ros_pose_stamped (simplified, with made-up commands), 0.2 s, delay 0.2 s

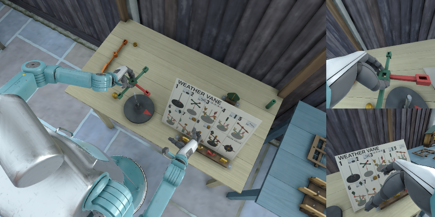R 388 -301 205, 50 58 -65, 76 -65 0, 96, tips 15 -12 123, 21 106 124, 4 106 125. L 505 50 190, 16 -38 -91, -90 -43 1, 31, tips 15 -22 124, 21 -68 125, 4 -66 125. Base. Camera 117 -372 1266, 30 19 -94, 51 -86 -1
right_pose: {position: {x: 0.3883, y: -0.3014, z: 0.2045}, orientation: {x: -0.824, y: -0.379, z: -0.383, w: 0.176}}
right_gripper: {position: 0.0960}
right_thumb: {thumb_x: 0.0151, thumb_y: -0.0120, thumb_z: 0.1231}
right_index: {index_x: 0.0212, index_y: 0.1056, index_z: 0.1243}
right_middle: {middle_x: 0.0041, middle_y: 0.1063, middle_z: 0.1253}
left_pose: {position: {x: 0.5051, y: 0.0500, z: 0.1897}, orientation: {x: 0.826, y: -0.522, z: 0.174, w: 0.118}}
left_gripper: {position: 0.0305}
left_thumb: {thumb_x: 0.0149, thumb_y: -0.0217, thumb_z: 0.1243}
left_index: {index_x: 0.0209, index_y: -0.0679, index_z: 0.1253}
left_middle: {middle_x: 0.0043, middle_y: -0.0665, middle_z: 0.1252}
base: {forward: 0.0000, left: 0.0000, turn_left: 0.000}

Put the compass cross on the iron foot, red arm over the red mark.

right_pose: {position: {x: 0.3897, y: -0.2820, z: 0.2026}, orientation: {x: -0.796, y: -0.435, z: -0.369, w: 0.201}}
right_thumb: {thumb_x: 0.0150, thumb_y: -0.0120, thumb_z: 0.1231}
left_pose: {position: {x: 0.4662, y: 0.0095, z: 0.2486}, orientation: {x: 0.865, y: -0.454, z: 0.187, w: 0.101}}
left_gripper: {position: 0.0157}
left_thumb: {thumb_x: 0.0170, thumb_y: -0.0474, thumb_z: 0.1172}
left_index: {index_x: 0.0200, index_y: -0.0511, index_z: 0.1204}
left_middle: {middle_x: 0.0048, middle_y: -0.0577, middle_z: 0.1221}
base: {forward: 0.0000, left: 0.0001, turn_left: 0.000}
